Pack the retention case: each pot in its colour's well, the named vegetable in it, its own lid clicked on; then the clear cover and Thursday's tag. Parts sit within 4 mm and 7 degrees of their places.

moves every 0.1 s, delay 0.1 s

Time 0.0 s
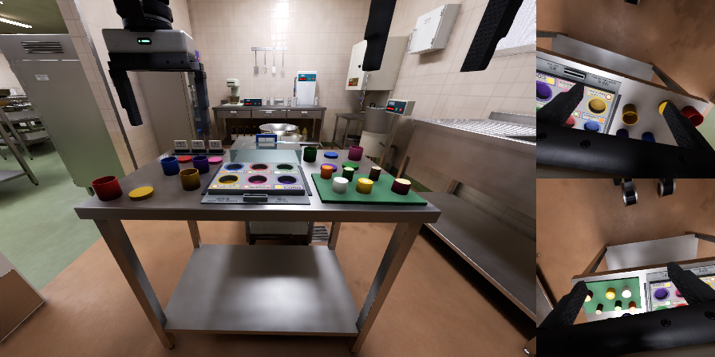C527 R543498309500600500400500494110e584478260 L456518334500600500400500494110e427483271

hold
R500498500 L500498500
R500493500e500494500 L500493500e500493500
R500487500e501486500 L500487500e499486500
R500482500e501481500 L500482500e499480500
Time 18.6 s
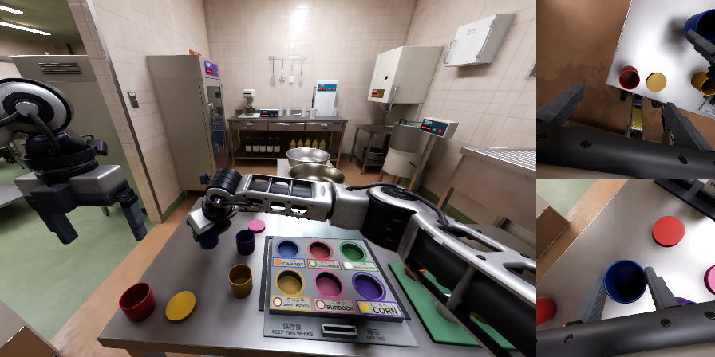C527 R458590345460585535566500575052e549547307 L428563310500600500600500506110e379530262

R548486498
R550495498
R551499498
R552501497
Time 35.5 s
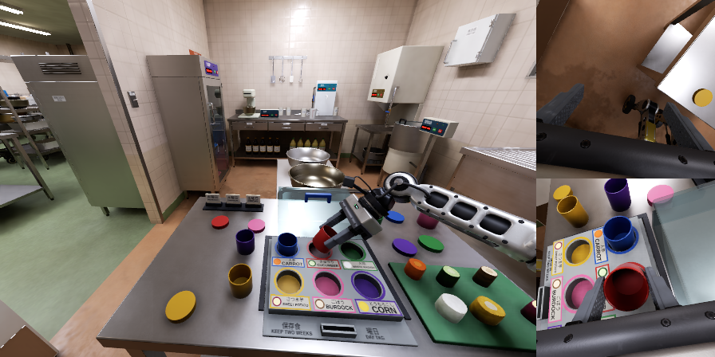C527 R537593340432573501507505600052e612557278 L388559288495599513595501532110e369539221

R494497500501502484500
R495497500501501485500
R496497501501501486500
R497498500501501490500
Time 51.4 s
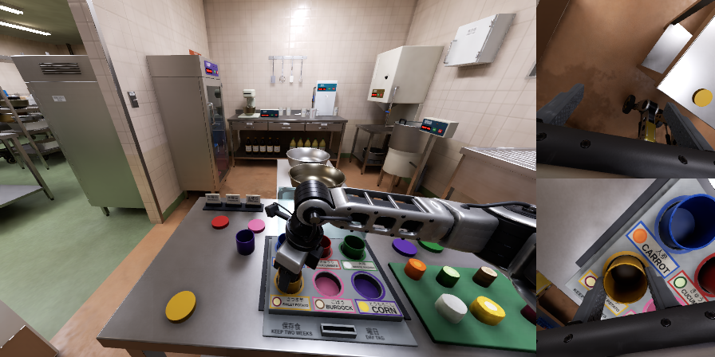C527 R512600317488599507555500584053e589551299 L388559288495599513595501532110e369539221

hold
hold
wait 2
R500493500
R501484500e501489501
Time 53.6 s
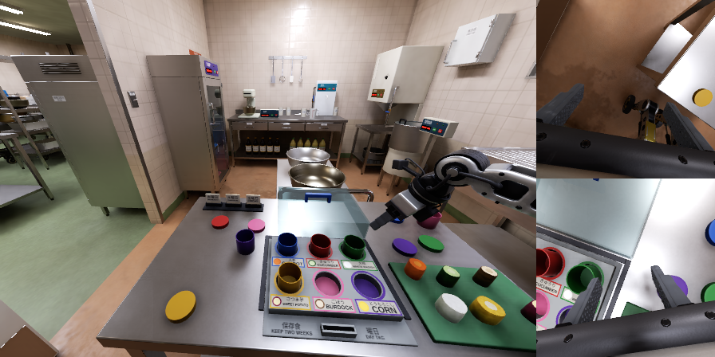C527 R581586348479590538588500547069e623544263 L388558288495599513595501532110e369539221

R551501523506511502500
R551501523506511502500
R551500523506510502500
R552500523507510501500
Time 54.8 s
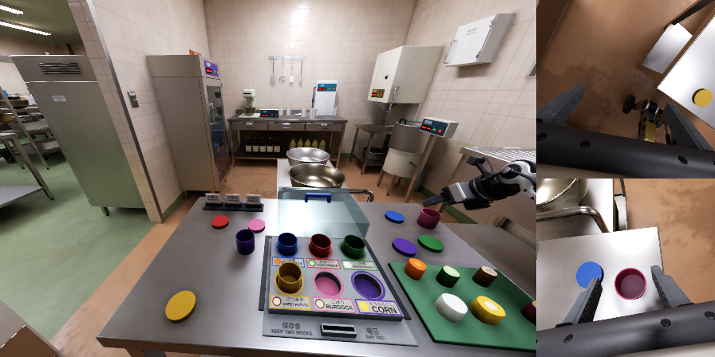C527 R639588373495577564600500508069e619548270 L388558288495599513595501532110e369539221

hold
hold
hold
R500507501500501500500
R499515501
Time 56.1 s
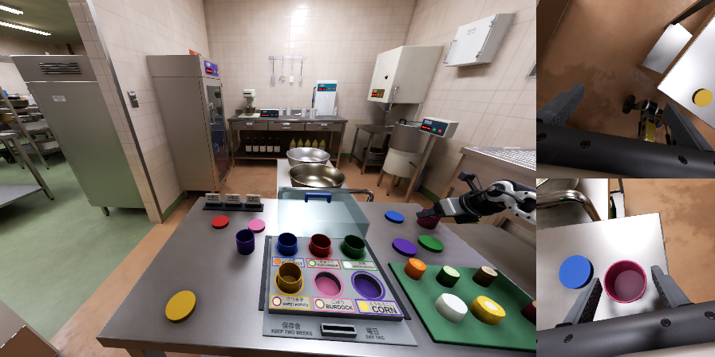C527 R639601374496577564600500507069e618552271 L388558288495599513595501532110e369539221

hold
hold
hold
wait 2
R500493500
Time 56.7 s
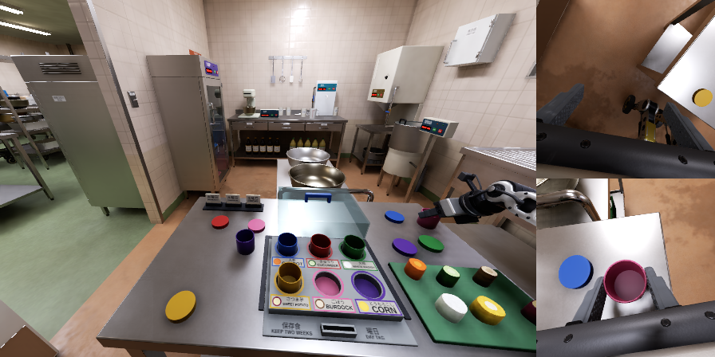C527 R639601374496577564600500507052e618552271 L388558288495599513595501532110e369539221

R499485499e503491498
R496473498500499500500e505486495
R490465495500497500500
R477468488500492500500
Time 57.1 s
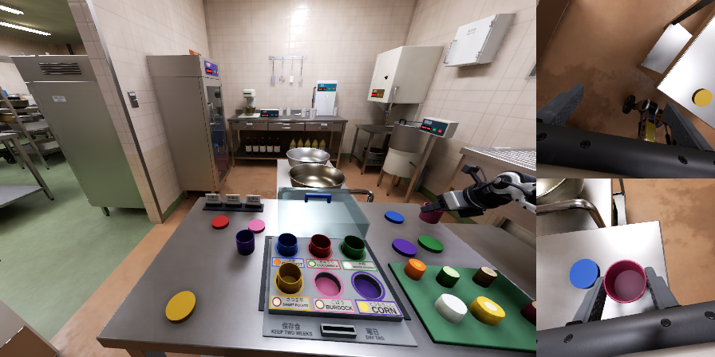C527 R638593373495577564600500508052e619549270 L388559288495599513595501532110e369539221

R464476481500488500500
R456486477500486500500
R452495476500485501500
R452499475500484501500
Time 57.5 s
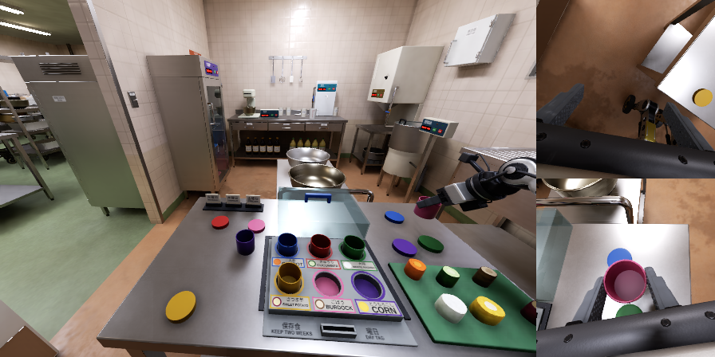C527 R622583365484577562597499525052e624545260 L388559288495599513595501532110e369539221

R452500474500484500500
R451500474499484500500
R451501475499484501500
R452501475500485501500
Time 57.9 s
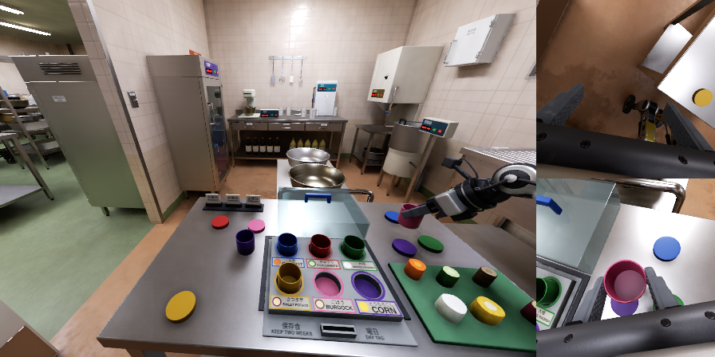C527 R598583352468577556587500550052e627543251 L388559288495599513595501532110e369539221

R452500474500485501500
R452500474500484500500
R453500475500484500500
R453500474500485500500
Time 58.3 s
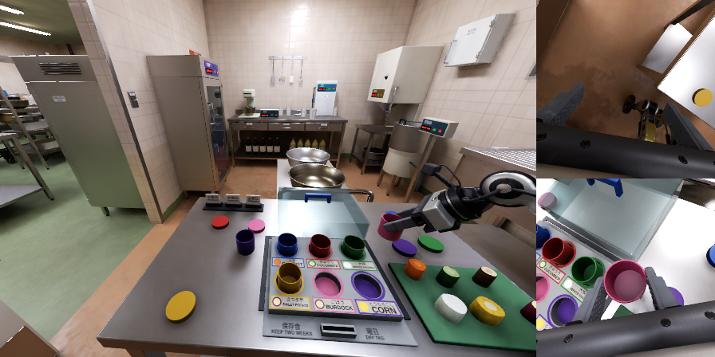C527 R577583341456577547573499569052e628543248 L388559288495599513595501532110e369539221

R453500474500485500500
R453500474499485500500
R453500474499484501500
R453501474500484501500
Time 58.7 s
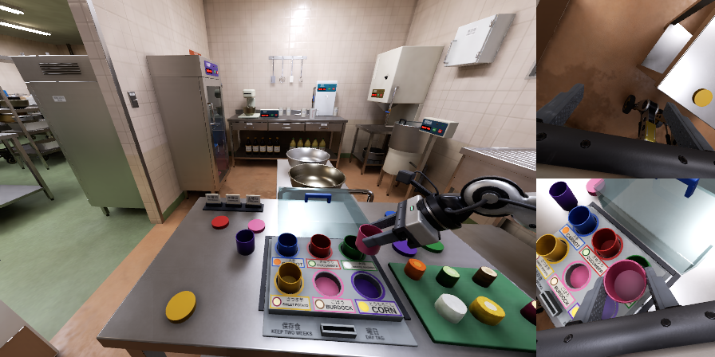C527 R558583331448577537558500582052e627543250 L388559288495599513595501532110e369539221

R454501474500485500500e496504516
R457502475500486500500e494504518
R462504478500488500500e493504519
R474507485500492500500e494506514
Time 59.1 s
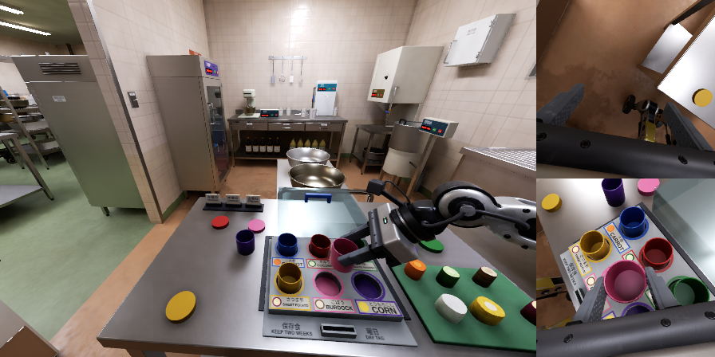C527 R537585319440577523536500593052e624546259 L388559288495599513595501532110e369539221

R486506492500495501500e497504507
R494504496
hold
hold
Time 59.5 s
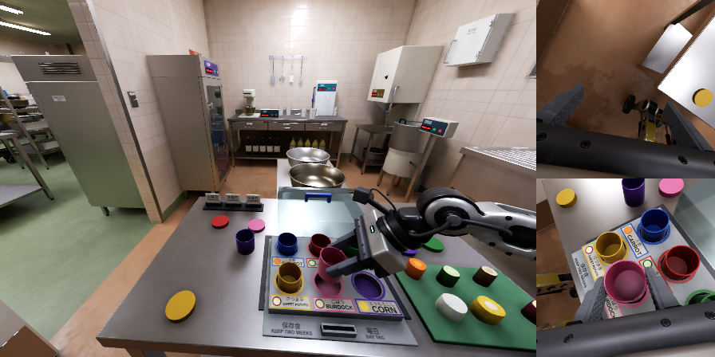C527 R533586316439576521532500595052e623547261 L388558288495599513595501532110e369539221

hold
R501506500
R502512500500500499500
R501518499
R501522499
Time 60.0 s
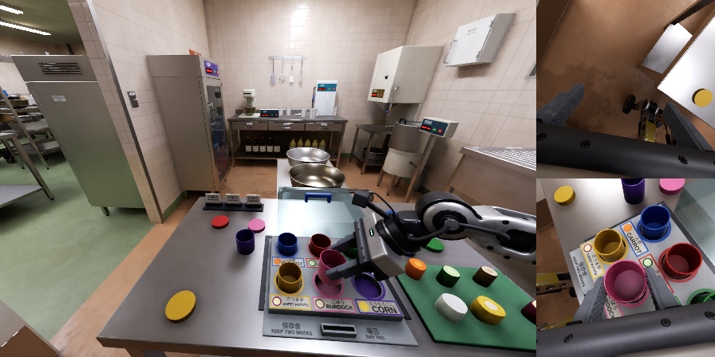C527 R533589316439577521532500595052e624547261 L388558288495599513595501532110e369539221

R501521500
R501516500
R500511500
R500507500
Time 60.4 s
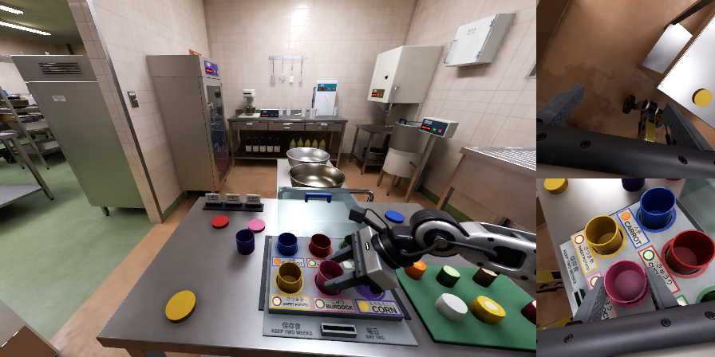C527 R533598316439577521532500595052e623550261 L388558288495599513595501532110e369539221

R500504500
R500502500500500500510
hold
hold
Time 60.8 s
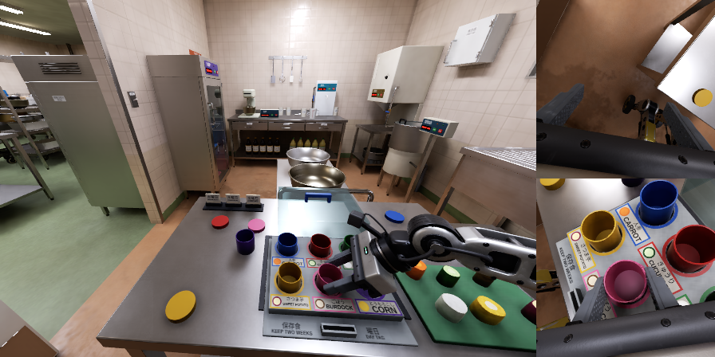C527 R533599316439577521532500595057e623550261 L388558288495599513595501532110e369539221

hold
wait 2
R500493500
R499485501
R495476503499500498500
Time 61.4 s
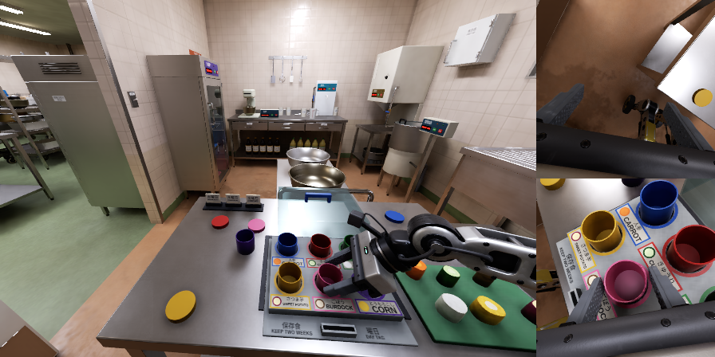C527 R533598316439577521532500595062e623550261 L388558288495599513595501532110e369539221

R489470507499500496507
R475478515498500493500
R463490523496500489500
R457498526495500487500
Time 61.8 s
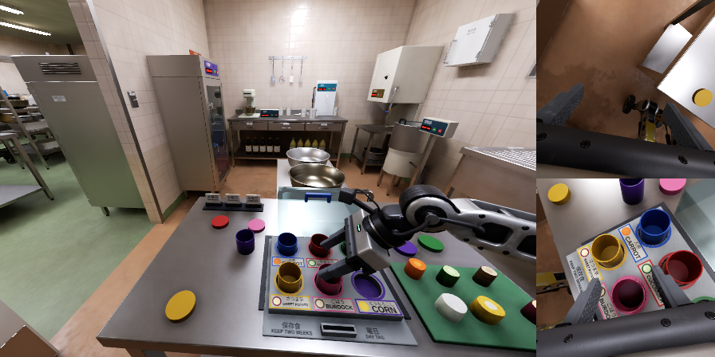C527 R528588320444581519532499595069e619549270 L388558288495599513595501532110e369539221

R457500526496500487500e447494555
R458500525496500488500
R457500525496500487500
R457500526496500487500
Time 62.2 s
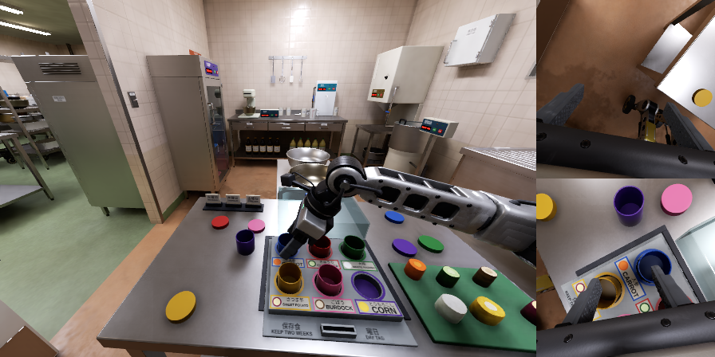C527 R509588331461591513532500595069e596548295 L388559288495599513595501532110e369539221

R458500525497499488500
R460501524497499489500
R464503521497500489500
R474505515498500492500
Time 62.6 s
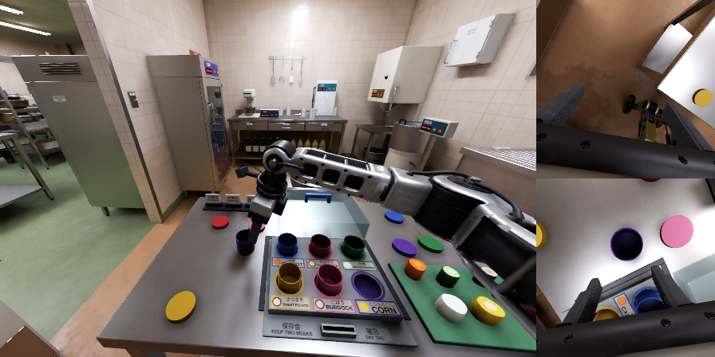C527 R491588343479598506531500595069e566543307 L388559288495599513595501532110e369539221

R485506509499500496500
R495505505
hold
hold
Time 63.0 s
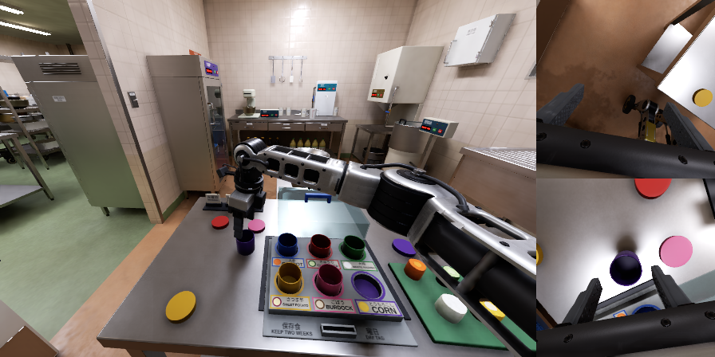C527 R483590347487599504532500595069e552541308 L388559288495599513595501532110e369539221

hold
R499507499
R499515499
R499522499
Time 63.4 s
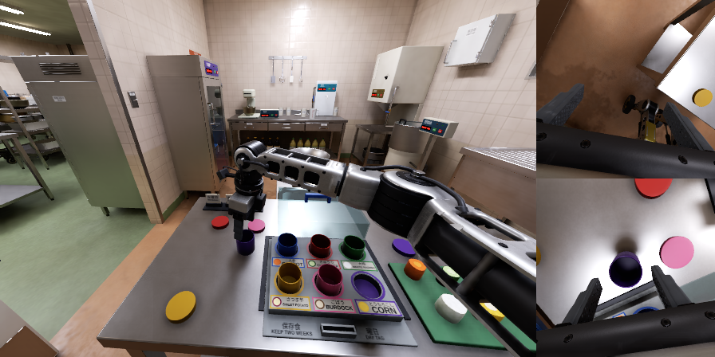C527 R483592347487599504531500595069e552542308 L388559288495599513595501532110e369539221

R500524500
R500520500
R500512500501500500500
R500506500
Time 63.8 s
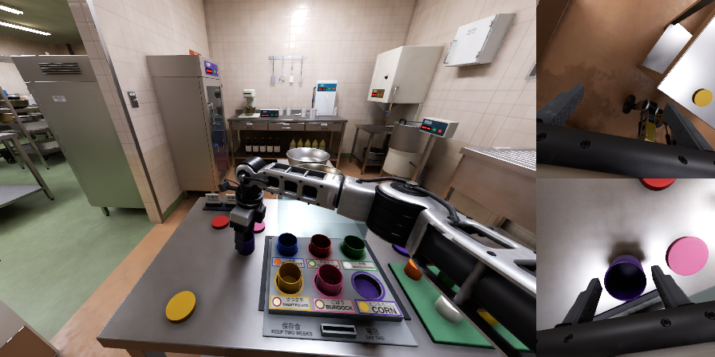C527 R483601347487599504531500595069e552547307 L388559288495599513595501532110e369539221

R500503500
hold
hold
R500499500500500500479
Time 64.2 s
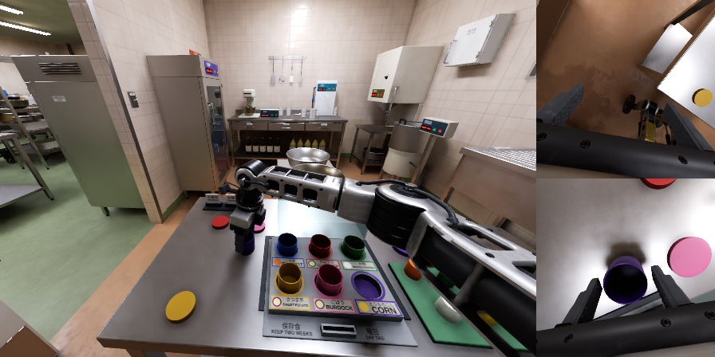C527 R483602347487599505531499595069e552548307 L388559288495599513595501532110e369539221

hold
hold
hold
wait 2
R500494500
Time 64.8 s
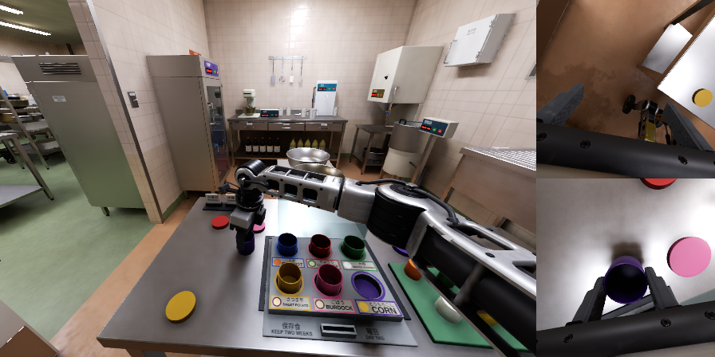C527 R483602347487599505531499595052e552548307 L388559288495599513595501532110e369539221

R501485500
R504473498
R510464495
R522464490
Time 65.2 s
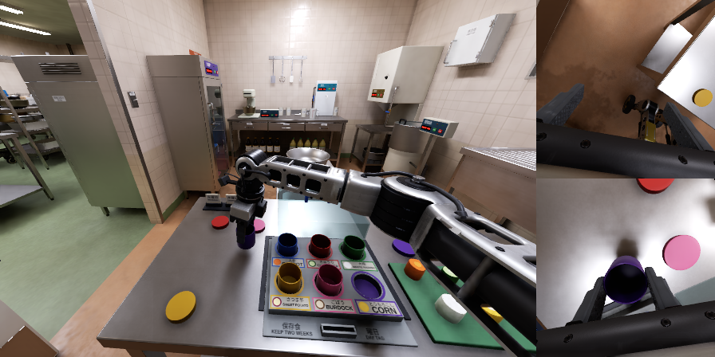C527 R484593346487599505531499595052e553544308 L388559288495599513595501532110e369539221

R534471485
R543483482
R546493480
R548499479
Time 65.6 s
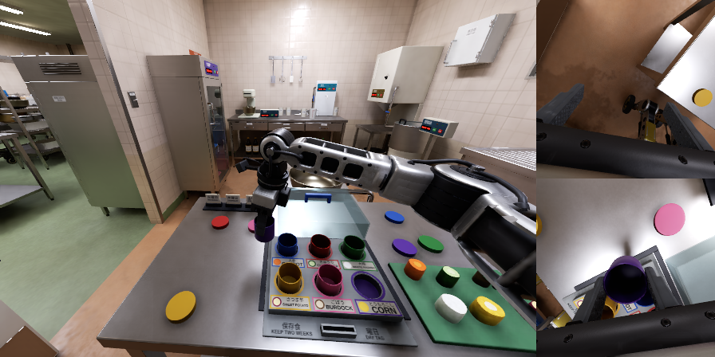C527 R500583340487599506531499595052e569539306 L388559288495599513595501532110e369539221

R548501479
R548501479
R548501479
R549501478
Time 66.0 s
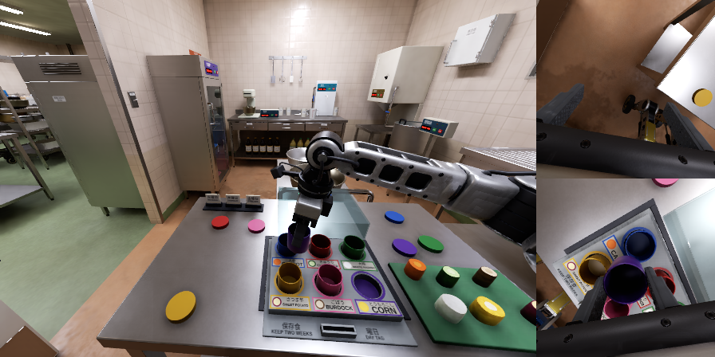C527 R521582330487599505531499595052e590540299 L388559288495599513595501532110e369539221

R548501478
R548501479
R547502480
R544505481
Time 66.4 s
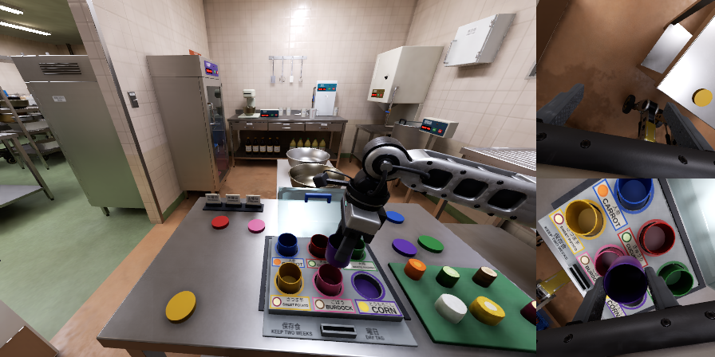C527 R542583321487599505531499595052e609541285 L388559288495599513595501532110e369539221

R538509484
R525511489
R512511494
R504507498
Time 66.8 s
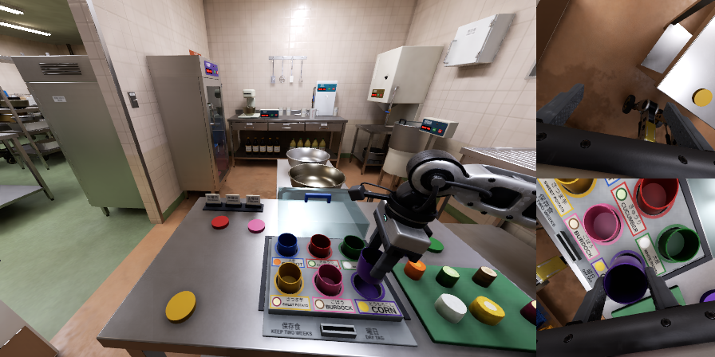C527 R556587315487599505531500595052e620542270 L388559288495599513595501532110e369539221

R501502500
hold
hold
R501505500
R501511500
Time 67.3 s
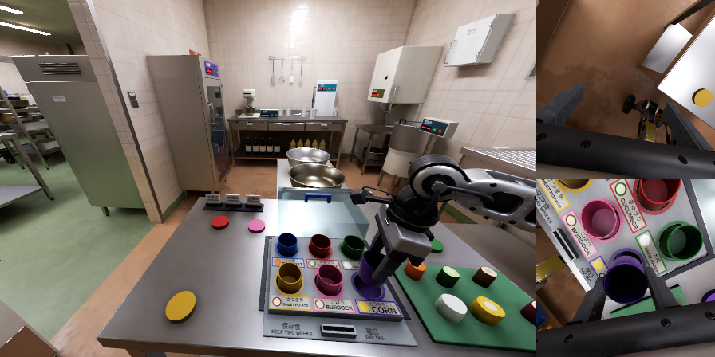C527 R556588314487599505531500595052e620543268 L388559288495599513595501532110e369539221

R501518500
R500521501501500500500
R500520500
R500516500
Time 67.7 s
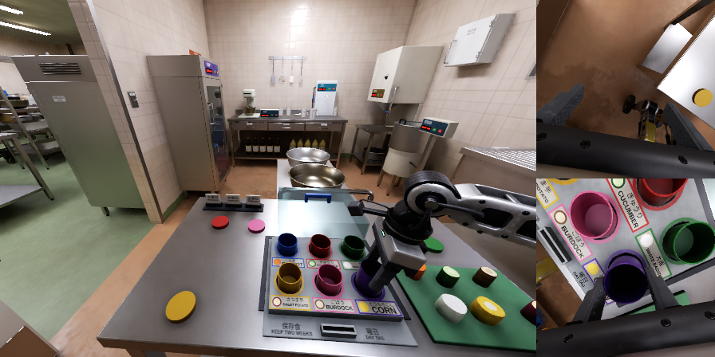C527 R557596314487599505531499595052e621545267 L388559288495599513595501532110e369539221

R500510500
R500506500e500499500
R500504500e500498500
R500502500500500500510e500499500
